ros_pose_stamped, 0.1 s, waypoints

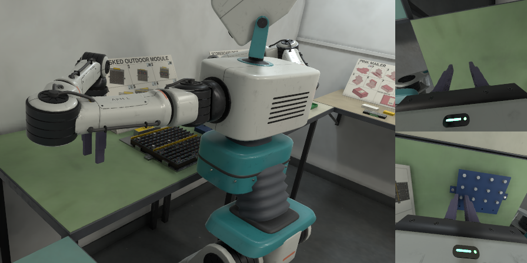R 457 -240 39, 0 0 -100, -99 -14 0, 18. L 300 360 91, 0 0 -100, 99 14 0, 50. Base. Camera -501 755 551, 66 -65 -38, -66 -74 13
right_pose: {position: {x: 0.4566, y: -0.2405, z: 0.0393}, orientation: {x: 0.754, y: -0.657, z: -0.001, w: 0.001}}
right_gripper: {position: 0.0180}
left_pose: {position: {x: 0.2998, y: 0.3603, z: 0.0906}, orientation: {x: 0.655, y: 0.755, z: 0.001, w: 0.001}}
left_gripper: {position: 0.0499}
base: {forward: 0.0000, left: 0.0000, turn_left: 0.000}

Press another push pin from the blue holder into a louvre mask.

right_pose: {position: {x: 0.4575, y: -0.2402, z: 0.0344}, orientation: {x: 0.756, y: -0.655, z: 0.003, w: 0.001}}
left_pose: {position: {x: 0.2998, y: 0.3590, z: 0.0904}, orientation: {x: 0.656, y: 0.755, z: -0.002, w: 0.001}}
base: {forward: -0.0003, left: 0.0000, turn_left: -0.001}
